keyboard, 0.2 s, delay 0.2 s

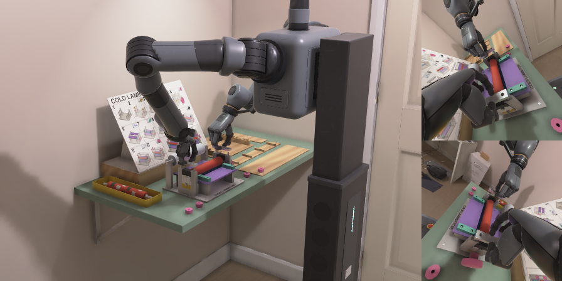R 39 684 2007, 0 100 -1, -77 0 -64, 5, tips 17 30 107, 25 59 109, 6 45 63, -13 42 57. L -85 684 1842, 0 100 0, -40 0 -92, 5, tips 17 -30 107, 25 -58 110, 6 -45 64, -13 -42 57. Base. Camera 799, 0 31 95, 100 0 0

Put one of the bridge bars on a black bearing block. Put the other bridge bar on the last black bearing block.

R> d1 f3 e1 j1 x5 L> f3 s1 e1 x5
